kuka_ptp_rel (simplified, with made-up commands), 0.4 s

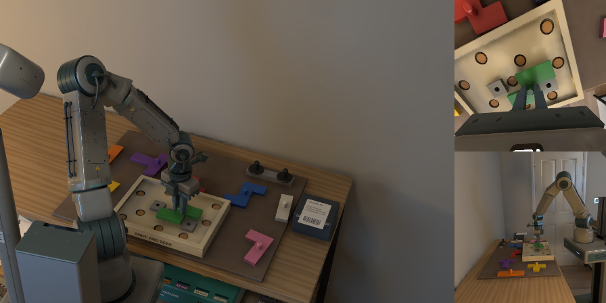R joints -34 37 -61 132 53 41 -40, 406 -105 88, 0 0 -100, -45 -89 0, 15. Torso joints 539. Base. Camera -980 -472 1363, 79 14 -59, 21 -98 6

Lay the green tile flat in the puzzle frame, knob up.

PTP_REL {A1 1.54, A2 0.95, A3 2.08, A4 0.22, A5 2.02, A6 -1.22, A7 -1.05}
GRIP(8.3)
